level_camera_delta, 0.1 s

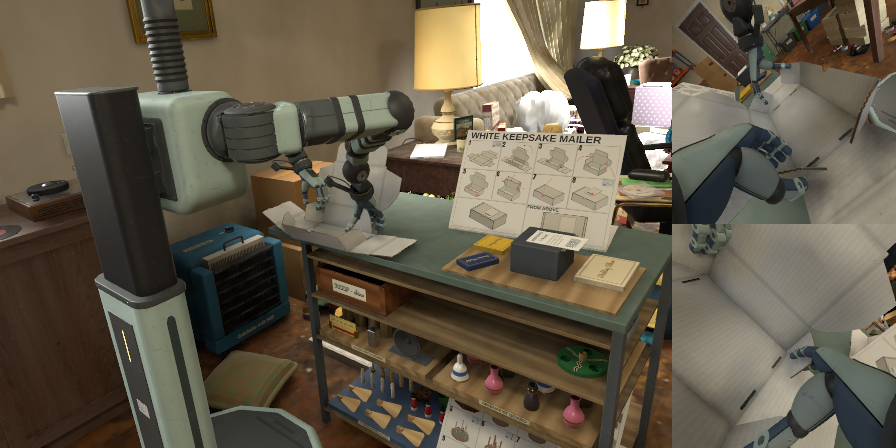R 27 515 1322, -27 96 -9, 62 25 74, 81, tips 13 -24 96, 18 102 96, 4 103 97, -10 103 94. L -116 497 1524, -10 99 -10, -80 -1 60, 33, tips 13 -16 104, 17 -62 105, 3 -62 105, -11 -62 102. Base. Camera 1283, -3 35 94, 100 9 0

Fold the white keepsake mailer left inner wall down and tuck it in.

R500500500500500500500t500500500i498500501m501500500r500499500 L501500497500500500492t500496500i500504500m500505500r500505500 B500500500
